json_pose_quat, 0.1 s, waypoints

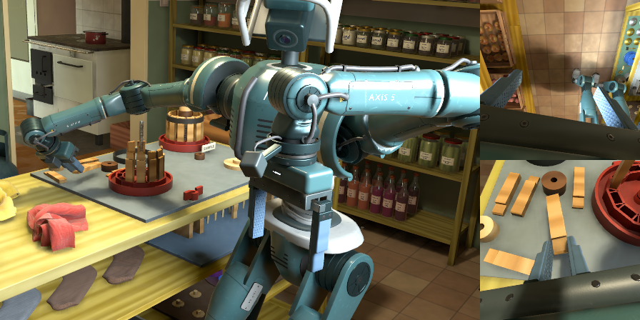R 241 -684 858, -68 -25 -69, -48 86 16, 23. L 410 430 1100, 0 0 -100, 0 -100 0, 110. Base. Camera 928 970 1446, -60 -75 -29, -79 61 6
{"right": {"position": [0.241, -0.684, 0.858], "rotation": [0.394, 0.260, -0.881, 0.024], "gripper": 0.023}, "left": {"position": [0.410, 0.430, 1.100], "rotation": [0.000, -1.000, 0.000, 0.000], "gripper": 0.110}, "base": [0.000, 0.000, 0.000]}

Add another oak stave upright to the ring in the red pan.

{"right": {"position": [0.220, -0.646, 0.906], "rotation": [0.311, 0.435, -0.832, -0.149], "gripper": 0.000}}
